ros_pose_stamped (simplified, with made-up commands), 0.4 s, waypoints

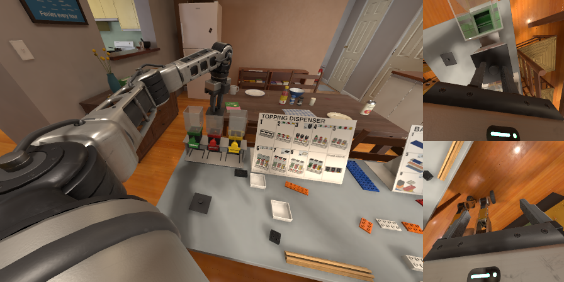R 271 -260 260, 0 0 -100, 0 -100 0, 110. L 530 463 310, -2 9 -100, 100 9 -1, 34. Base. Head 45 38. Camera 101 61 578, 56 56 -61, 71 -71 0
right_pose: {position: {x: 0.2715, y: -0.2598, z: 0.2601}, orientation: {x: -1.000, y: 0.000, z: 0.000, w: 0.000}}
right_gripper: {position: 0.1100}
left_pose: {position: {x: 0.5296, y: 0.4628, z: 0.3102}, orientation: {x: -0.674, y: -0.737, z: -0.027, w: 0.039}}
left_gripper: {position: 0.0338}
base: {forward: 0.0000, left: 0.0000, turn_left: 0.000}
head: {pan: 0.786, tilt: 0.662}

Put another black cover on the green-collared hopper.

left_pose: {position: {x: 0.5271, y: 0.4617, z: 0.3443}, orientation: {x: -0.676, y: -0.736, z: -0.025, w: 0.036}}
left_gripper: {position: 0.0364}
